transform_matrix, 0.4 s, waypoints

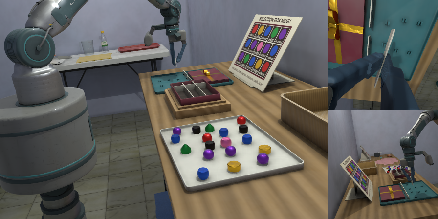R 671 219 91, 0 1 -100, -89 46 0, 1. Base. Camera -7 -1086 376, 39 86 -33, 89 -44 -11
matrix: -0.457 -0.890 0.003 0.671 -0.890 0.457 0.010 0.219 -0.010 0.002 -1.000 0.091; gripper: 0.001
base: 0.000 0.000 0.000

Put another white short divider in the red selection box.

matrix: -0.823 -0.568 0.003 0.631 -0.567 0.823 0.023 0.101 -0.015 0.017 -1.000 0.095; gripper: 0.000
